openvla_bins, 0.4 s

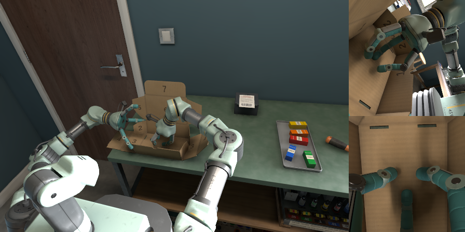R -74 120 1061, -34 65 68, 71 -30 64, 33, tips 0 -24 146, 20 12 147, -22 13 146. L -155 42 1024, 96 18 -20, 1 -77 -63, 142, tips 0 104 130, 92 -54 132, -94 -55 130. Base. Camera 1580, -9 -79 -61

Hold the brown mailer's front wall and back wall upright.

128 128 128 128 128 128 90 128 128 128 128 128 128 128 128 128 127 129 129 128 128 128 255 128 128 128 128 128 128 128 128 128 128 128 128
